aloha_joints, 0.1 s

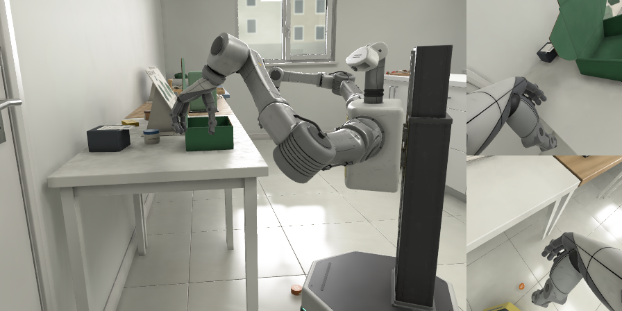R joints 80 93 -70 87 -72 85 -122, 555 -416 793, -28 51 -81, 67 -50 -54, 75, tips 11 5 134, 25 97 135, 7 97 135, -11 97 131. L joints 32 92 12 123 92 -96 42, 495 450 912, 0 0 -100, -100 0 0, 75, tips 11 -5 134, 25 -96 135, 6 -97 135, -11 -97 131. Torso joints 363. Base. Camera -2 1408 1096, 37 -90 -24, -93 -37 -3
[0.560, 1.600, 0.214, 2.139, 1.604, -1.678, 0.725, 0.72, 0.011, -0.005, 0.134, 0.025, -0.096, 0.135, 0.006, -0.097, 0.135, -0.011, -0.097, 0.131, 1.402, 1.622, -1.223, 1.516, -1.265, 1.485, -2.136, 0.72, 0.011, 0.005, 0.134, 0.025, 0.097, 0.135, 0.007, 0.097, 0.135, -0.011, 0.097, 0.131, 0.363, 0.000, 0.000, 0.000]

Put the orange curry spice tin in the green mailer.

[0.567, 1.603, 0.209, 2.137, 1.606, -1.679, 0.725, 0.72, 0.011, -0.005, 0.134, 0.025, -0.096, 0.135, 0.006, -0.096, 0.135, -0.011, -0.098, 0.131, 1.358, 1.598, -1.317, 1.487, -1.167, 1.453, -1.926, 0.73, 0.011, 0.005, 0.133, 0.025, 0.097, 0.135, 0.007, 0.097, 0.135, -0.011, 0.097, 0.131, 0.361, 0.000, 0.000, 0.000]
